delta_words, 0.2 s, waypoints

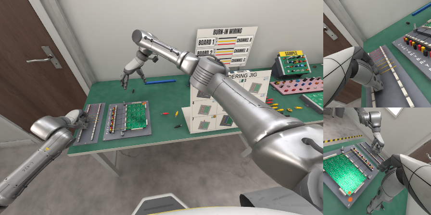R -150 449 575, 0 100 -1, -92 0 -40, 104, tips 9 -10 133, 25 112 135, 7 113 135, -11 113 131. L -420 594 407, 10 98 19, 18 17 -97, 0, tips 18 -40 122, 19 -61 123, 7 -47 80, -11 -44 71. Base. Camera 597, 0 75 66, 100 0 0

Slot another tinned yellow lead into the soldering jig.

R right 0 tipaway 0t500500500i500500500m500500500r500500500 L down 1 tipaway 0 open 1t500500500i500500501m500500499r500500499 B500500500
